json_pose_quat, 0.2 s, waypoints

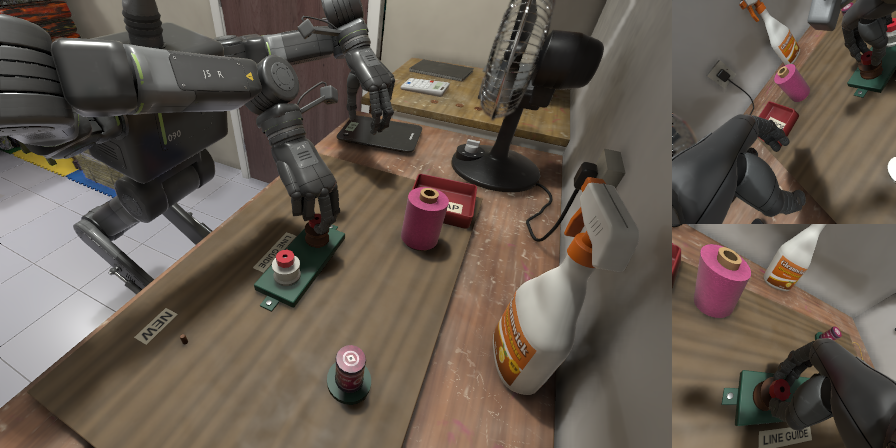R 508 -111 79, -1 0 -100, 90 -44 -1, 20, tips 15 29 124, 24 64 126, 6 65 125, -10 40 62, -21 39 56. L 478 151 147, 0 0 -100, -90 43 0, 62, tips 15 -9 124, 24 -85 126, 6 -85 125, -10 -40 66, -21 -39 59. Base. Camera 742 -508 459, -34 68 -65, 89 46 2
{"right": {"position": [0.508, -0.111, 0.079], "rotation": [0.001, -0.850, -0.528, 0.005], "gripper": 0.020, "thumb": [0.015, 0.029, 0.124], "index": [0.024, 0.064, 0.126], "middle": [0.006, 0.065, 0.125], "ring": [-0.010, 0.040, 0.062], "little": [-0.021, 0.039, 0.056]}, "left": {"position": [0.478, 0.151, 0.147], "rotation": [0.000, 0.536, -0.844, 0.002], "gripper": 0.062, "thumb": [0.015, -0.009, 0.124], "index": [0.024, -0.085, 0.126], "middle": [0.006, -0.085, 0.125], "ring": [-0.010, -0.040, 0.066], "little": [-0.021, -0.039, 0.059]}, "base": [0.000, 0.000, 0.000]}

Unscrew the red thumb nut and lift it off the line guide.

{"right": {"position": [0.507, -0.112, 0.079], "rotation": [-0.001, -0.703, -0.711, 0.002], "gripper": 0.005, "thumb": [0.016, 0.044, 0.119], "index": [0.022, 0.054, 0.123], "middle": [0.006, 0.058, 0.122], "ring": [-0.010, 0.040, 0.059], "little": [-0.021, 0.039, 0.054]}, "left": {"position": [0.479, 0.150, 0.148]}}
